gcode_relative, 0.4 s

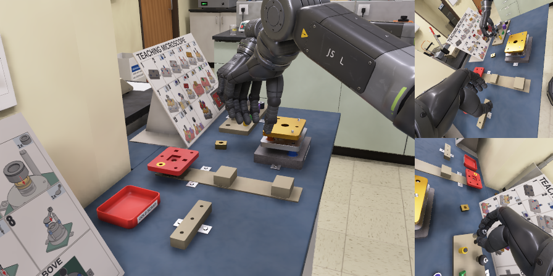R 604 -101 104, 0 0 -100, 57 82 0, 18, tips 15 29 124, 24 63 125, 7 63 125, -10 40 62, -21 39 56. L 419 298 203, 0 0 -100, -71 70 0, 36, tips 15 -21 124, 21 -72 125, 4 -72 125, -13 -73 121, -27 -75 109. Base. Camera 265 906 439, 36 -84 -40, -92 -38 -2

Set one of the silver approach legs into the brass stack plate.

T1 G91 G1 X-68.2 Y47.6 Z27.0 A0.1 B0.0 C26.4 S3.5
T1 M100 (ring) 0.1 -0.2 -2.6
T1 M100 (little) -0.6 0.1 -1.2
T2 G91 G1 X0.0 Y0.0 Z0.0 A0.0 B0.0 C0.0 S36.0
